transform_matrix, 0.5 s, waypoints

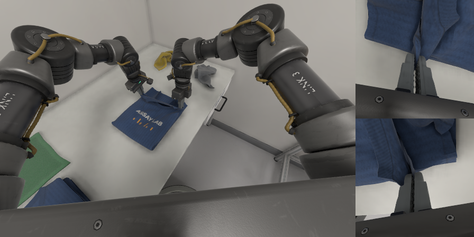R 572 -62 822, -13 4 -99, 78 -61 -13, 2. L 698 158 819, 21 -1 -98, -77 61 -18, 5. Base. Head -5 55. Camera 122 -6 1352, 57 -5 -82, -9 -100 0
right matrix: 0.606 0.784 -0.134 0.572 0.794 -0.606 0.042 -0.062 -0.048 -0.131 -0.990 0.822; gripper: 0.002
left matrix: -0.596 -0.775 0.212 0.698 -0.794 0.607 -0.013 0.158 -0.119 -0.176 -0.977 0.819; gripper: 0.005
base: 0.000 0.000 0.000
head: -0.086 0.961

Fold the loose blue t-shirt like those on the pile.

right matrix: 0.605 0.785 -0.133 0.597 0.795 -0.606 0.041 -0.082 -0.048 -0.130 -0.990 0.815; gripper: 0.000
left matrix: -0.581 -0.754 0.308 0.716 -0.795 0.607 -0.015 0.141 -0.175 -0.253 -0.951 0.812; gripper: 0.007
base: 0.000 0.000 -0.001
head: -0.084 0.960
